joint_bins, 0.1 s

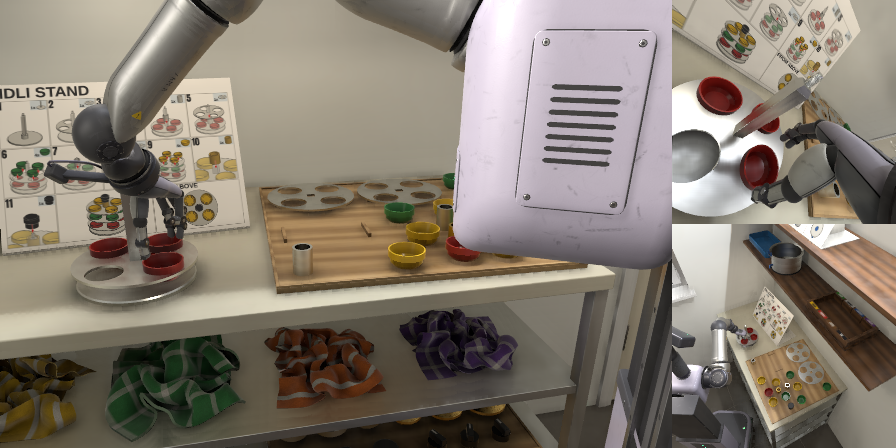R joints 117 -9 6 74 134 60 -52, 556 -167 76, -2 0 -100, 2 -100 0, 66, tips 13 0 104, 20 79 105, 5 79 106, -8 34 52. Torso joints 796. Base. Camera 91 471 384, 28 -89 -35, -95 -30 0

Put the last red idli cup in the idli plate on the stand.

142 133 126 142 136 135 137 217 128 128 128 128 128 128 128 128 128 128 128 128 128 128 128 128
